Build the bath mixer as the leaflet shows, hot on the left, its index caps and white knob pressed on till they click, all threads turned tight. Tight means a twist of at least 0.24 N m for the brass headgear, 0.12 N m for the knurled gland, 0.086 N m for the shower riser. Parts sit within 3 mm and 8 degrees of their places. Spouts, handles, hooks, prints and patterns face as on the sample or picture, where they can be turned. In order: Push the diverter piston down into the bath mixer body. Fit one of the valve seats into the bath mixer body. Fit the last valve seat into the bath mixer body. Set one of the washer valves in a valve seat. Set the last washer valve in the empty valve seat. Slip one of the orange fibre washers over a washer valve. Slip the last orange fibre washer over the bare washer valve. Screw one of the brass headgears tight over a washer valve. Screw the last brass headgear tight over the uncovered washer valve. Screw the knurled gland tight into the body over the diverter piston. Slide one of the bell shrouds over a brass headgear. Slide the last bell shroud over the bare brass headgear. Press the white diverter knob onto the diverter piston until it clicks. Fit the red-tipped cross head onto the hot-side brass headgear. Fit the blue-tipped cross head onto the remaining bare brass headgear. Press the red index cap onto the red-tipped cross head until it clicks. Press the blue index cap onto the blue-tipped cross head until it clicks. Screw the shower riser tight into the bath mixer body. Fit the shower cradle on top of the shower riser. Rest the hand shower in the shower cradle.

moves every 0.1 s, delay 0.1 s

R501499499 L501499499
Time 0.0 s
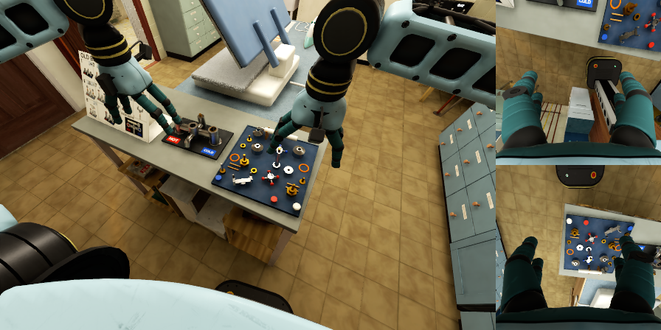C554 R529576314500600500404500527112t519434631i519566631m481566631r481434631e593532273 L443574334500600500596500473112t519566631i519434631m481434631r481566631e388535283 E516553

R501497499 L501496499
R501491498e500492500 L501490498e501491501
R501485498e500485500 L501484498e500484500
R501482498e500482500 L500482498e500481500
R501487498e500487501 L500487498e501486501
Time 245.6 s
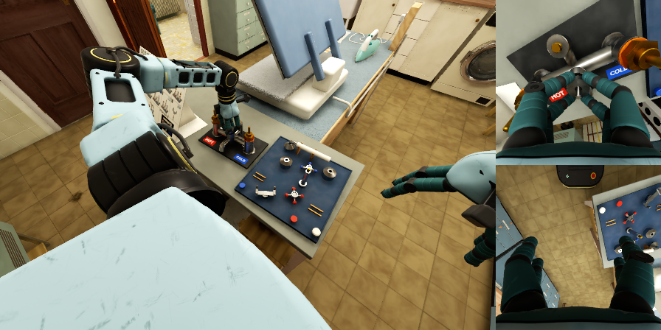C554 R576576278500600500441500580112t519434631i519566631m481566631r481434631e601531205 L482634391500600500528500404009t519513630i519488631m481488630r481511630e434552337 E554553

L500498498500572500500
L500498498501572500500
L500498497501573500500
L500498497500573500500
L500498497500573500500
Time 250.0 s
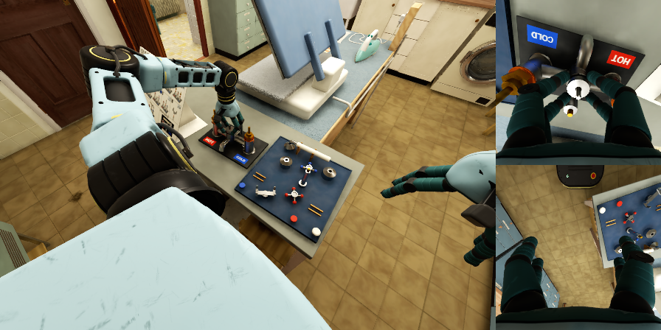C554 R576576278500600500441500580112t519434631i519566631m481566631r481434631e601531206 L482634391500600500401500516023t519520631i519480631m481480631r481520631e434551338 E554553

L500498499500427500500
L500498499500427500500
L500499498500428500500
L499499498500428500500
L499499498500427500500
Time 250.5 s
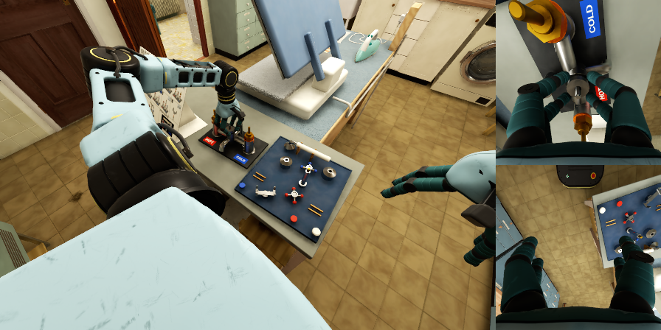C554 R576576278500600500441500580112t519434631i519566631m481566631r481434631e601531206 L482634391500600500438500421023t519520631i519480631m481480631r481520631e434552338 E554553

L499499499500427500500
L500499499500427500500
L500499498500427500500
L500499498500427500500
L500499498500428500500
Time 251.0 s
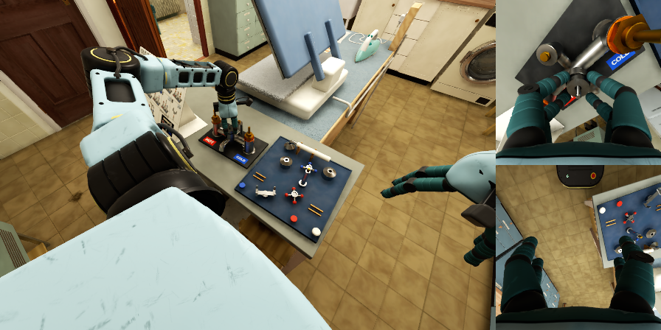C554 R576576278500600500441500580112t519434631i519566631m481566631r481434631e601531206 L482634391500600500539500408023t519520631i519480631m481480631r481520631e434552338 E554553

L499499498500428500500
L499499498500428500500
L499499498500427501500
L500499499500427501500
L500499499500436500500
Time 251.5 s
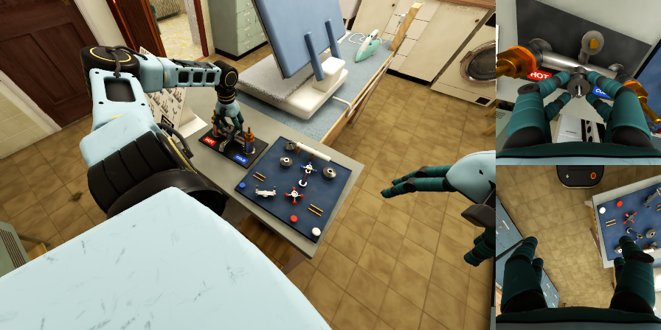C554 R576576278500600500441500580112t519434631i519566631m481566631r481434631e601531206 L481634391500600499597500478023t519520631i519480631m481480631r481520631e434552338 E554553

L500499498500458500500
L499499498500479500500
hold
hold
hold
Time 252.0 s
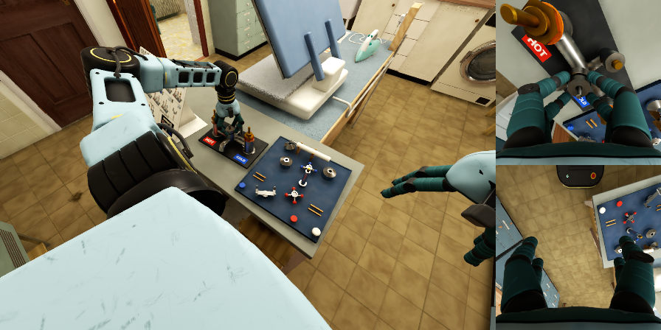C554 R576576278500600500441500580112t519434631i519566631m481566631r481434631e601531206 L482634391500600499594500535023t519520631i519480631m481480631r481520631e434552338 E554553

Lt499496500i500503500m500504500r500496500
Lt499495500i500504500m500505500r500495500
Lt500495500i500504500m500505500r500495500
Lt500495500i500504500m500505500r500495500
Lt500500499i500504500m500505500r500495500
Li500504500m500505500r500495500
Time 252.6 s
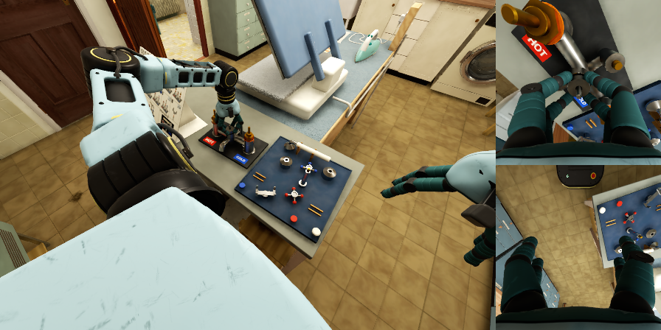C554 R576576278500600500441500580112t519434631i519566631m481566631r481434631e601531206 L482634391500600499594500535014t519515632i519485631m481486631r481514631e434552338 E554553

Lt500501500i500504501m500501500r500499500
Lt500495499i500503499m500505498r500495498
Lt500491497i500508496m500509495r500489495
Lt500490497i500509495m500511495r500487494
L500498498501502500500i500509496
L499498498501519500500i500509496
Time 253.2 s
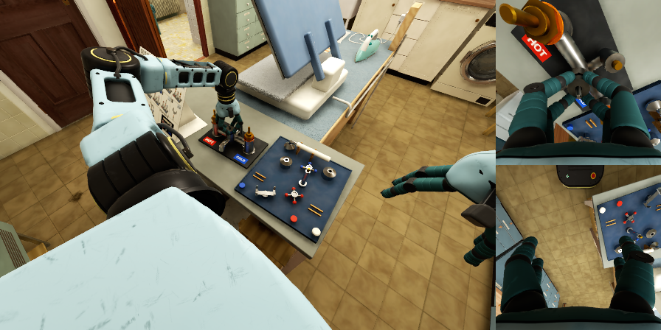C554 R576576278500600500441500580112t519434631i519566631m481566631r481434631e601531206 L482634391500600500594500535009t519513631i519487630m481489631r481512631e434552337 E554553

L499498498500542500500
L499498498500561500500i500510496
L499498498500570500500t500492497i500511495m500512495r500487495
L500498498500573500500t500491496i500513494m500514494r500486494
L500498498500574500500i500514493m500515493r500485493
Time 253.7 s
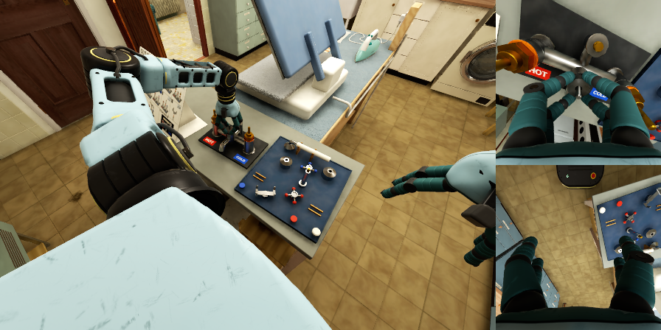C554 R576576278500600500441500580112t519434631i519566631m481566631r481434631e601531205 L481634391500600500590500457009t519513630i519487630m481489630r481511631e434552337 E554553

L500498498500574499500
L500498498500574499500
L500498498501574499500i500515494
L500497498501574500500
L500497498501574500500
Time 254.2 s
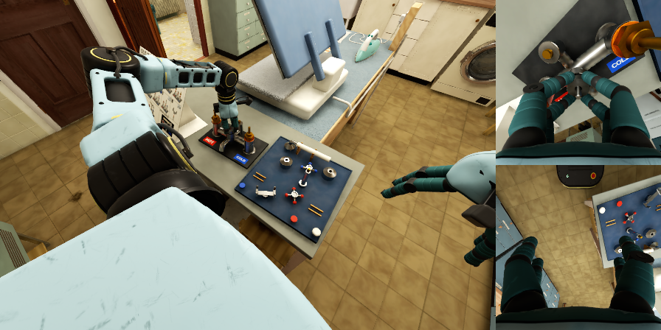C554 R576576277500600500441500580112t519434631i519566631m481566631r481434631e601531205 L482635391500600500505500400009t519512630i519487630m481489630r481511630e434552337 E554553

L500497498500574500500
L500497498500574500500
L500497497500574500500
L500497497500574500500
L500497497500574500500
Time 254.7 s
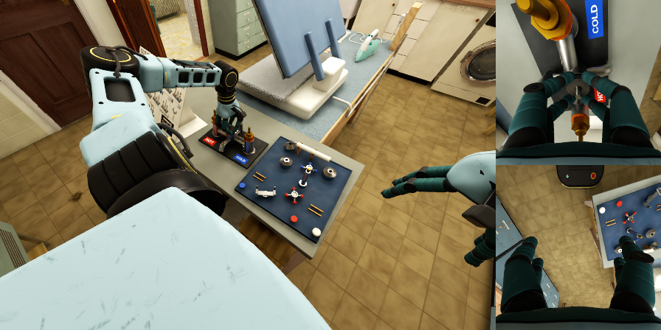C554 R576576277500600500441500580112t519434631i519566631m481566631r481434631e601531205 L482635391500600500414500448008t519512630i519487630m481489630r481511630e434552337 E554553

L500497497500574500500
L499497497500572500500
L499497497500554500500
L499497497500531500500
hold
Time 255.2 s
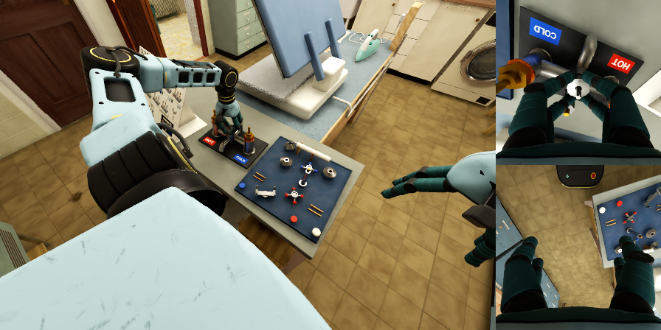C554 R576576277500600500441500580112t519434631i519566631m481566631r481434631e601531205 L482635391500600500406500533008t519512630i519488630m481489630r481511630e434552337 E554553

L499497497500504500500
hold
hold
hold
L499497497500512500500
L499497497500525500500
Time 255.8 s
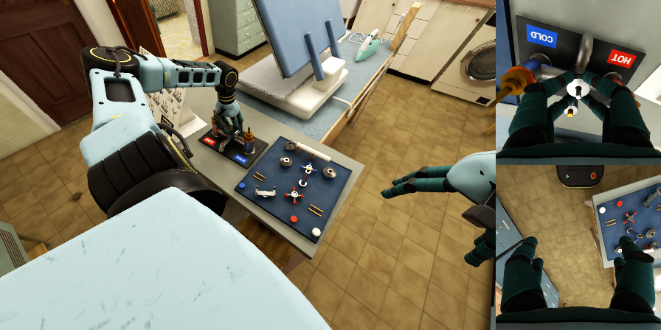C554 R576576277500600500441500580112t519434631i519566631m481566631r481434631e601531205 L482635391500600500407500537008t519512630i519488631m481489630r481511630e434552337 E554553

L499497497500535500500t499492497i501515492r501485493
L499497497500539500500
L499497497500540500500
L499497497500540500500
L499497497501540500500i501515493m501514494r501485493
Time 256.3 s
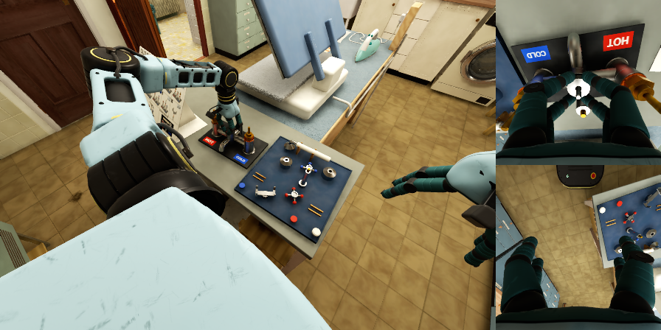C554 R575576277500600500441500580112t519434631i519566631m481566631r481434631e601531205 L482635391500600500437500578008t519512630i519488630m481489630r481511630e434552337 E554553

L499497497501540500500
L498497497500540500500
L498497498500540500500
L499497498500540500500
L499497498500540500500
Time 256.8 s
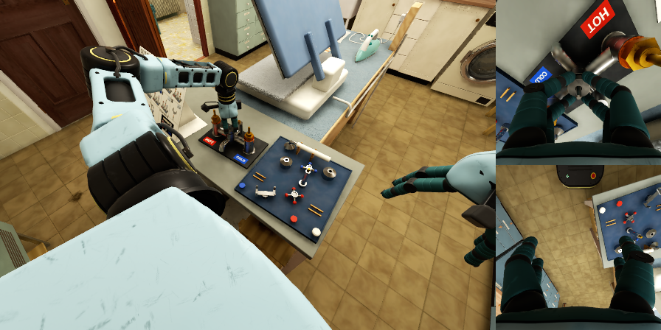C554 R576576277500600500441500580112t519434631i519566631m481566631r481434631e601531205 L482635391500600500485500599008t519512630i519488630m481490630r481512630e434552337 E554553

L499497498500540500500
L499497498500538500500
L499497498501527500500i501514494m501513494r501484494
L499497498501515500500i501514494m501513494r501484494
Li501514494m501514494r501484493
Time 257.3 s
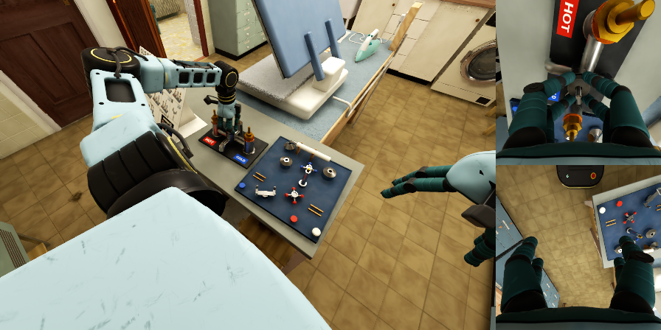C554 R576576277500600500441500580112t519434631i519566631m481566631r481434631e601531205 L482635391500600500540500592008t519512630i519488630m481490630r481512631e434552337 E554553

Li501515493m501514494r501484493
hold
hold
Lt500496499i501508497m501507497r501492497
Lt500499500i500499500m500500499r500500499
Lt500502500i500498500m500498500r500502500
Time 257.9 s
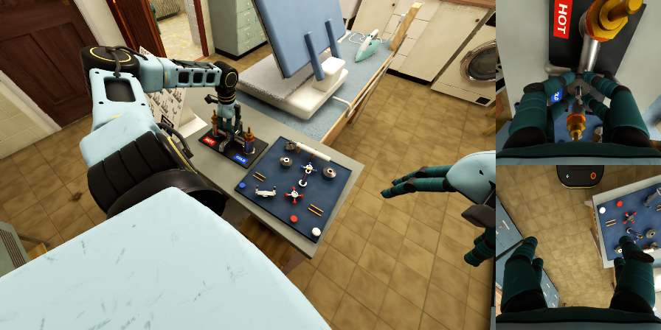C554 R576576278500600500441500580112t519434631i519566631m481566631r481434631e601531205 L482635391500600500543500590009t519513631i519488630m481489631r481512631e434552337 E554553

Lt500504500i500496500m500496500r500504500
Lt500506500i500494500m500493500r500507500
Lt499507500i500493500m500492500r500507500
Lt499503500i500496500m500494500
Lm500497500r500502500
L500499499500487500500
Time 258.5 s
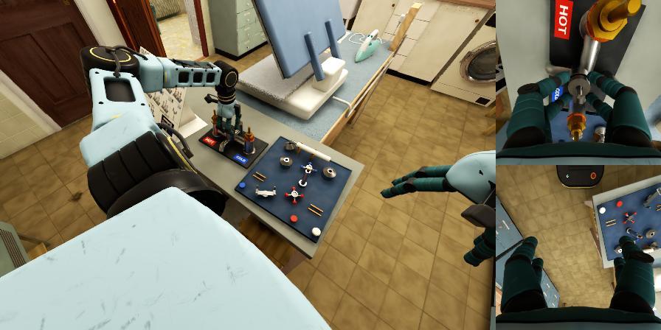C554 R576576278500600500441500580112t519434631i519566631m481566631r481434631e601532206 L482634391500600500543500590024t519520631i519480631m481481631r481520631e434552338 E554553

L500499498500464500500
L499499498500444500500
L499499498500432500500
L499499498500428500500
L500499499500427500500
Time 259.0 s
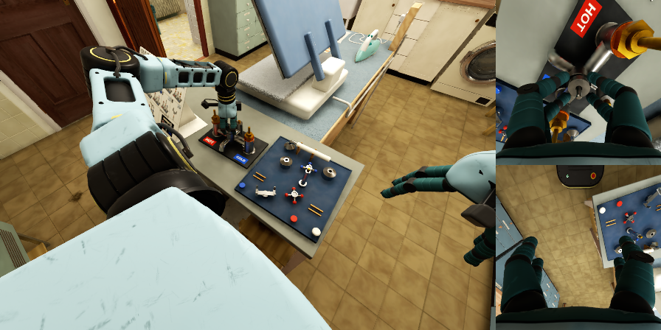C554 R576576278500600500441500580112t519434631i519566631m481566631r481434631e601532206 L482634391500600500481500598024t518520631i519480630m481480631r481521631e434552338 E554553

L500499499500427500500
L500499498500426500500
L499499498500426500500
L499499498500426500500
L499499498500439499500
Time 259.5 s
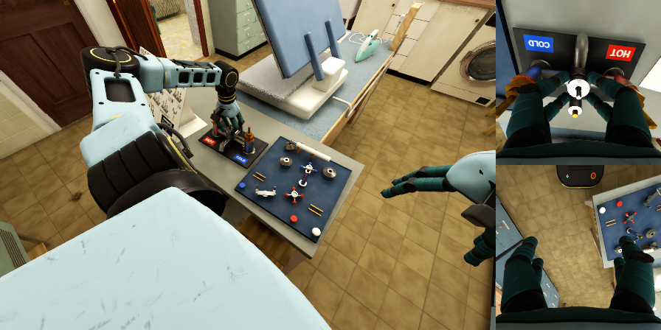C554 R576576278500600500441500580112t519434631i519566631m481566631r481434631e601532206 L482634391500600500408500540024t518520631i519480630m481480631r481521631e434552338 E554553

L500498498500462499500
hold
hold
L499499499
hold
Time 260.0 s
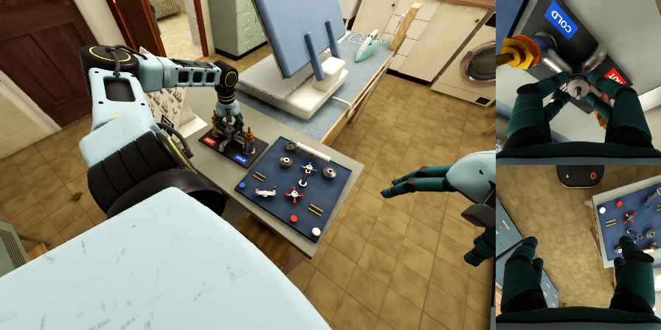C554 R576576278500600500441500580112t519434631i519566631m481566631r481434631e601531206 L482634391500600500401500487024t518520631i519480630m481480631r481521631e434551338 E554553

Lt500496500i500504500m500505500r500495500
hold
Lt500496500r500495500
Lt500496500i500504501m500505500r500495500
Lt500496500m500505500r500495500
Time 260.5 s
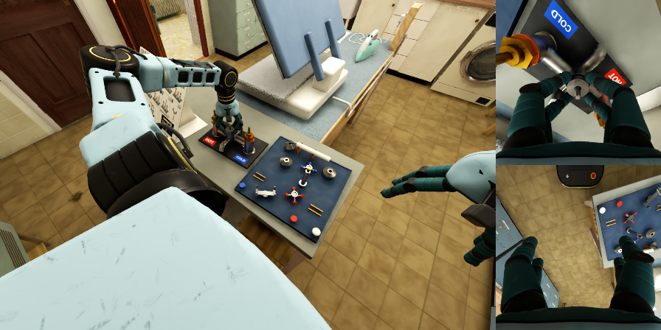C554 R576576278500600500441500580112t519434631i519566631m481566631r481434631e601531206 L482634391500600500401500487015t518515631i519484631m481484631r481516631e434551337 E554553

Lt500496500i500504500m500501500r500498500
Lt500499500i500503499m500503499r500496499
Lt500496498i500509496m500509496r500490496
Lt500494497i500511495m500513495r500487495
Lr500488495
L500498498500502500500m500511496
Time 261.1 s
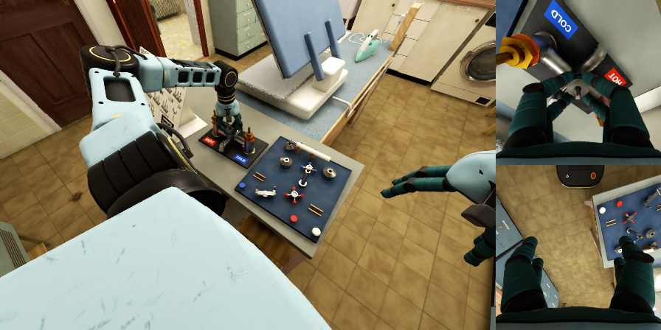C554 R576576278500600500441500580112t519434631i519566631m481566631r481434631e601531206 L482634391500600500401500487008t518511630i519487630m481487631r481513631e434551337 E554553

L500498498500512500500m500510496
L500498498500523500500
L500498498500531500500
L500498498500535500500
L500498498501536500500i500510496m500511495r500487494
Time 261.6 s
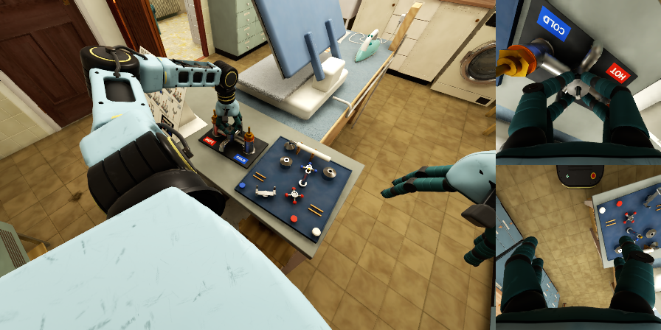C554 R576576278500600500441500580112t519434631i519566631m481566631r481434631e601531206 L482634391500600500401500513008t518511630i519487630m481487631r481513631e434552337 E554553

L500498498501536500500t500494497i500512495m500513494r500486493
L500498498500536500500t500495498i500510496m500511495r500487494
L499498498500536500500t500497499i500509497m500509497r500488495
L500498498500536500500
L499498498500534500500t500497499r500487495
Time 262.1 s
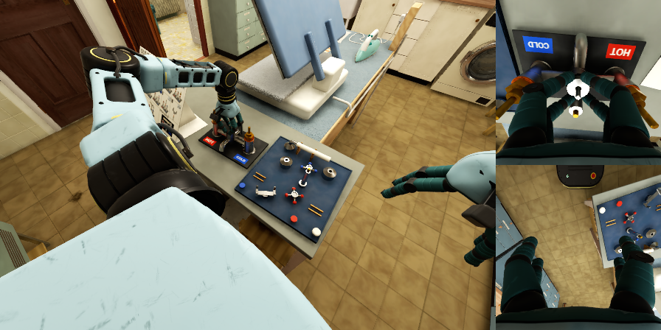C554 R576576278500600500441500580112t519434631i519566631m481566631r481434631e601531205 L482634391500600500421500561007t519510629i519487630m481488630r481514631e434552337 E554553

L499498498500524500500t500495498i500512495m500511495r500486494
L499498498t499493497i500514494m500512494r500485493
L499498498501505500500m500513494r500484493
Li500514494r500485494
hold
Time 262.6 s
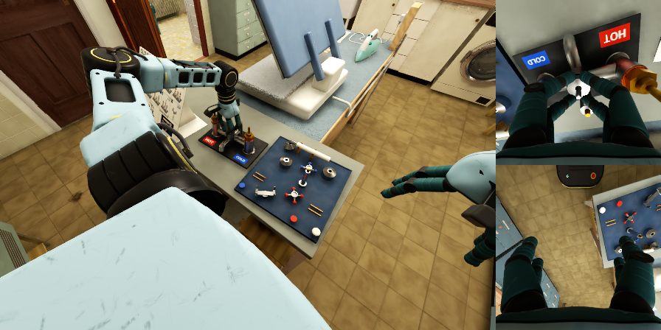C554 R576576278500600500441500580112t519434631i519566631m481566631r481434631e601531205 L482635391500600500439500579004t520509629i519488630m481491629r481511630e434552337 E554553

hold
L499498498500504500500
L499498498500508500500
L499498498500511500500
L499498498500512500500
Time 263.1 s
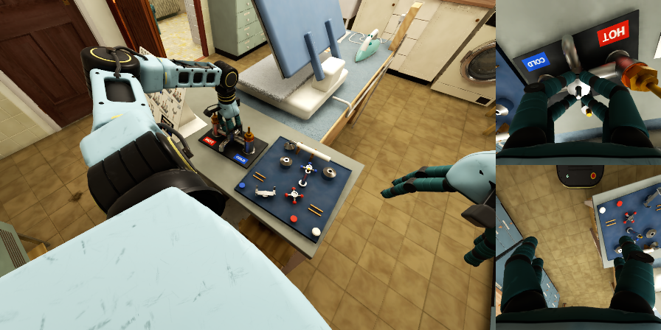C554 R575576278500600500441500580112t519434631i519566631m481566631r481434631e601531205 L482635391500600500443500582003t520508629i519489630m481491629r481511630e434552337 E554553

L499498498500509500500
hold
hold
hold
L499499498500500500500
hold
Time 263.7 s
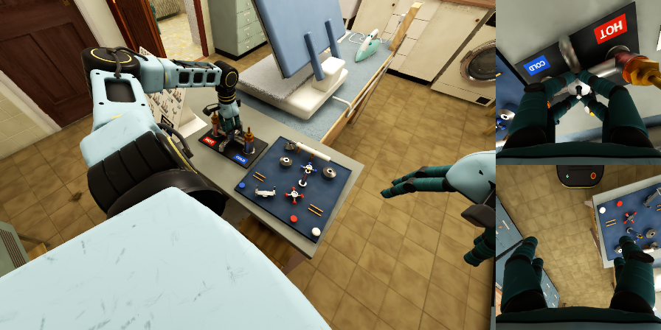C554 R575576278500600500441500580112t519434631i519566631m481566631r481434631e601531206 L482635391500600500450500587002t521507628i519489630m481495628r481510630e434552337 E554553

hold
hold
L499499498500500500500
hold
hold
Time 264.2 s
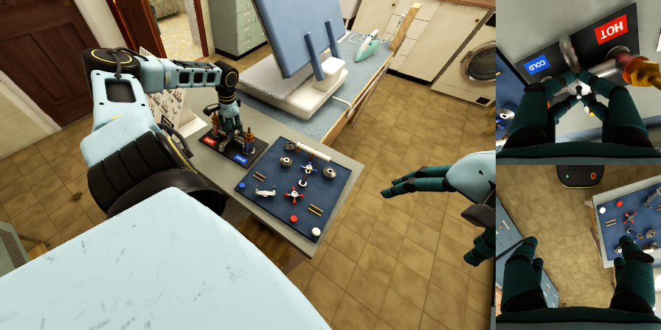C554 R575576278500600500441500580112t519434631i519566631m481566631r481434631e601531206 L482635391500600500449501586002t521507628i519489630m481495628r481510630e434552338 E554553

hold
Lt499495498i500514494m500509496r500486494
Lt498497499i500512495m500506497r500489495
Lt498505501i500502498m500496500r500499498
Lt498513503i500492501m500486503r500509501
Lt498515502i500489501m500483503r500512501
Lt498517502i500488501m500479503r500513501
Lt498511501i500489501m500478504r500509501
Lt499503500i500494500m500481502r500503500
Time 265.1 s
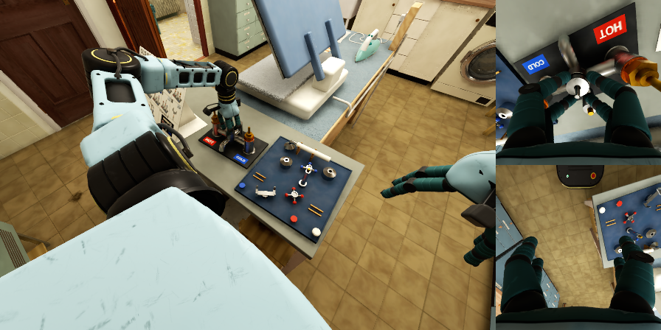C554 R576576277500600500441500580112t519434631i519566631m481566631r481434631e601531205 L482635391500600499449501586029t519523631i519478631m481482630r481521631e434552337 E554553

Lt500499500i500499500m500496501
Li500502500m500503500
Lm500506500
L500499499t500499500
hold
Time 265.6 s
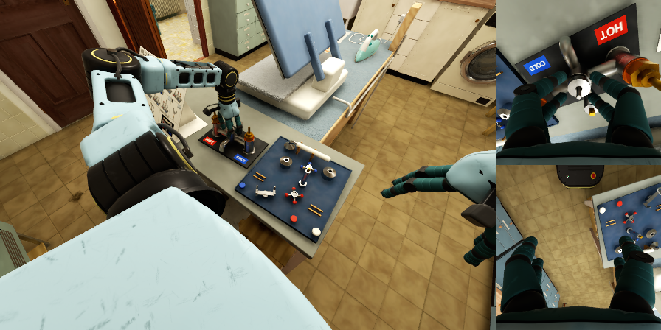C554 R576576278500600500441500580112t519434631i519566631m481566631r481434631e601532206 L482635391500600499449501586031t519524631i519476631m481476631r481523631e434553338 E554553

hold
L499491498501502500500t500507500i500493500m500493500r500507500
L499482498501503500500
L501471497
L505463495500501500500
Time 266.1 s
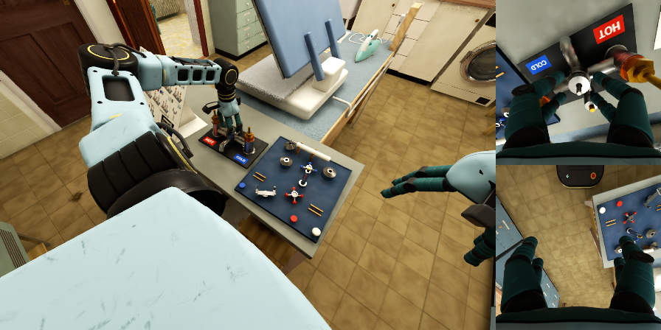C554 R576576278500600500441500580112t519434631i519566631m481566631r481434631e601531206 L482631391500600500451500587041t518529631i519472631m481472631r481528631e434551337 E554553

L518461488
L532464481
L546472475
L553481471
L557491470
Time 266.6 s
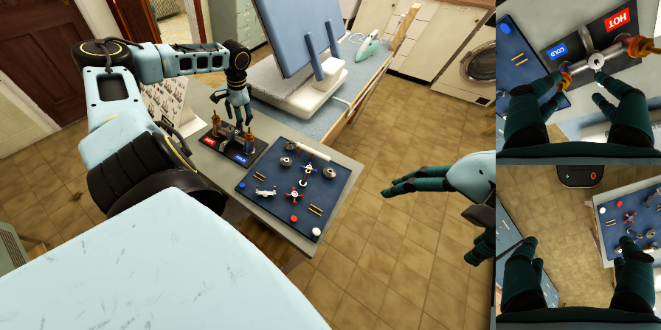C554 R576576278500600500441500580112t519434631i519566631m481566631r481434631e601532206 L496617384500600500452500588044t518530631i519470631m481470631r481530631e435553338 E554553

L558499469
L559506468
L559512468
L557519469
L554526471
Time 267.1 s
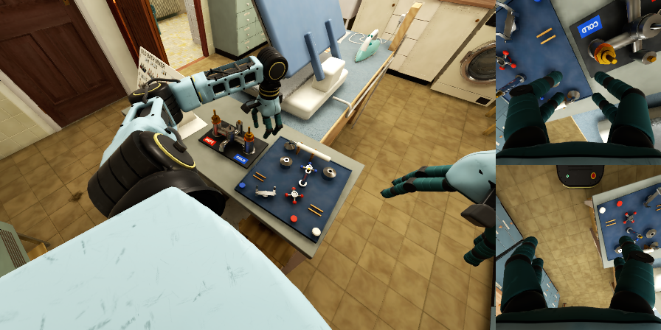C554 R576576278500600500441500580112t519434631i519566631m481566631r481434631e601531206 L518619373500600500451500587044t518530631i519470631m481470631r481530631e447571341 E554553

L547534474
L540539478
L529540483
L519537488
L509530493
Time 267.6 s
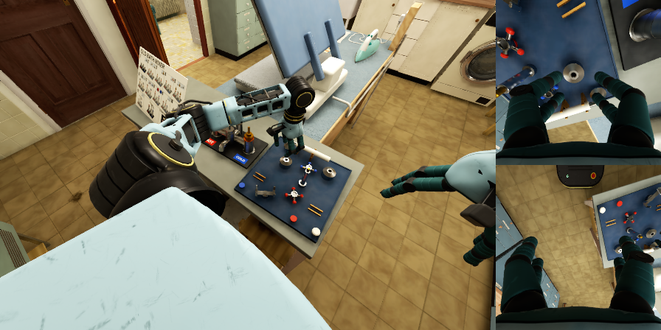C554 R575576278500600500441500580112t519434631i519566631m481566631r481434631e600531206 L535634364499600500452500587044t518530631i519470631m481470631r481530631e462584339 E554553

L504523496
L501514497
hold
hold
hold
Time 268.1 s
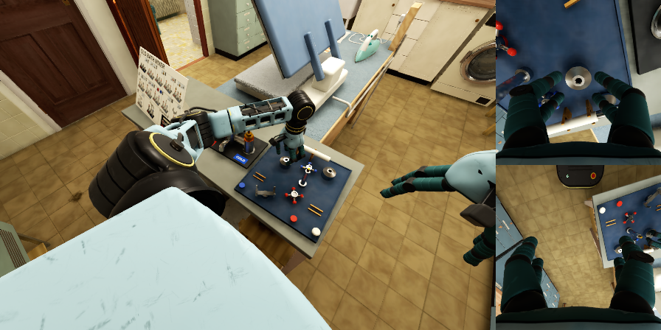C554 R575576278500600500441500580112t519434631i519566631m481566631r481434631e600531206 L537642363500600500452500588044t518530631i519470631m481470631r481530631e465587337 E554553

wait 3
L500505499
L500512499
L500518499
L500520499
L500517499
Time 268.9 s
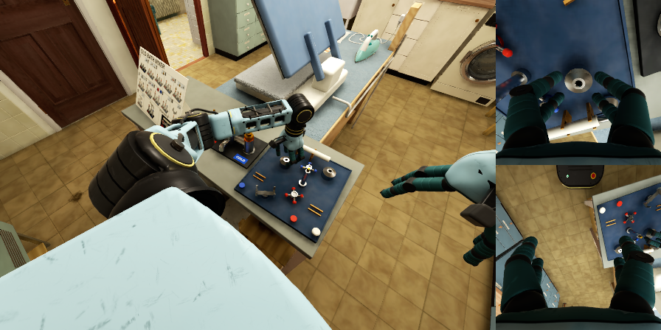C554 R575576278500600500441500580112t519434631i519566631m481566631r481434631e600531206 L537645363500600500452500588044t518530631i519470631m481470631r481530631e465588337 E554553

L500513498
L500508498
hold
hold
hold
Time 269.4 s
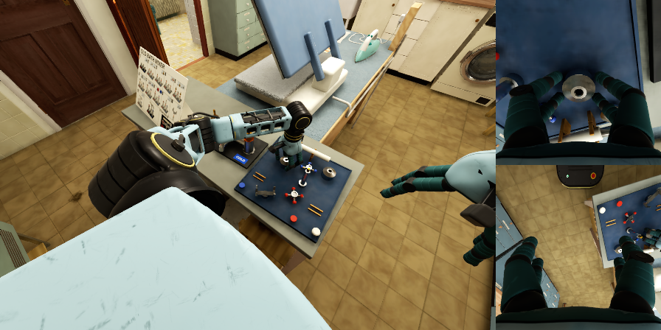C554 R575576278500600500441500580112t519434631i519566631m481566631r481434631e600531206 L537651363500600500452500588044t518530631i519470631m481470631r481530631e466590336 E554553

hold
Lt500488500i500512500m500512500r500488500
hold
Lt500488500i500512500m500513500r500488500
Lt500500499i500502499m500503499r500499499
Lt500496498i500509497m500509496r500493497
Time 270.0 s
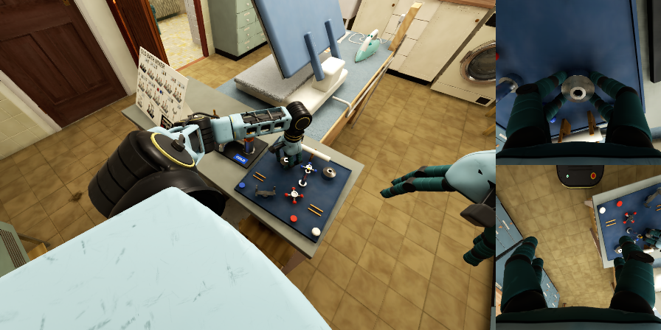C554 R575576278500600500441500580112t519434631i519566631m481566631r481434631e600531206 L537651363500600500452500588030t519522632i519476632m481477632r481523632e466590336 E554553

Lt500492496i500515494m500515493r500486494
Lt500492497i500513495m500513495r500487495
Lt500494498i500509497m500509497r500491497
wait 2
L499492499
L499485499
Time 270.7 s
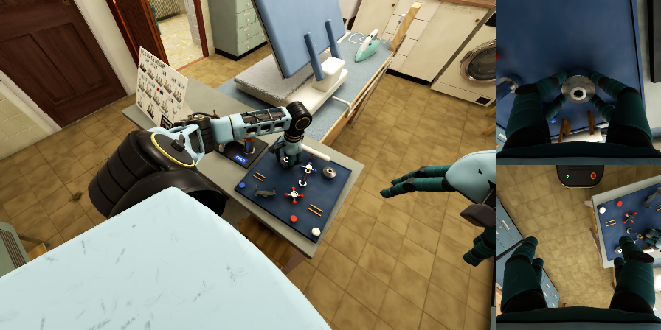C554 R575576278500600500441500580112t519434631i519566631m481566631r481434631e600531206 L537651363500600500452500588028t519522630i519478630m481478631r481523630e466590336 E554553

L498475500
L496468501
L492459503t500494498i500511497m500511497r500489497
L487453507t500492498i500512496m500512496r500487496
L478450512t500491498i500514496m500514496r500486496
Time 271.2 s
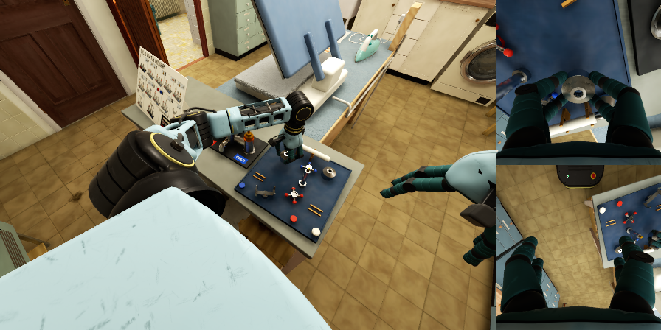C554 R575576278500600500441500580112t519434631i519566631m481566631r481434631e600531206 L536641364500600500452500588028t519522630i519478630m481478631r481522630e464587338 E554553

L470450517
L461454521
L455459525
L451466528
L448471530
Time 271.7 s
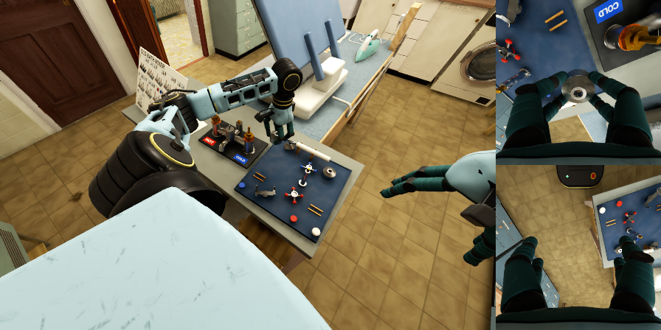C554 R575576278500600500441500580112t519434631i519566631m481566631r481434631e600531206 L523622371501600500452500588028t519522630i519478631m481478631r481522630e453577341 E554553

L446477531
L445481531
L444486532
L444489532
L443493532
